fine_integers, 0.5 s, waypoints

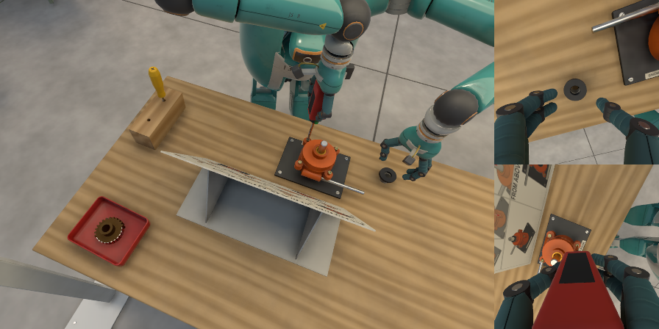R 366 -14 201, 1 2 -100, -100 0 -1, 35, tips 0 -25 145, 12 27 146, -12 27 146. L 467 217 83, -1 1 -100, -71 -71 0, 57, tips 0 38 146, 12 -36 146, -12 -37 147. Base. Camera 822 -228 727, -50 5 -87, 4 100 3
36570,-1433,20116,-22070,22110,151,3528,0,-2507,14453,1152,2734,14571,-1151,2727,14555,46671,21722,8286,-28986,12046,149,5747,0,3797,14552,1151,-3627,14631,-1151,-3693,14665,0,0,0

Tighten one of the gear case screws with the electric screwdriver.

36603,-1512,19103,-22045,22158,125,2059,0,583,13046,1151,226,13772,-1151,312,13834,46751,21725,8374,-28984,12044,136,5803,0,3823,14553,1151,-3663,14635,-1152,-3728,14669,1,0,1
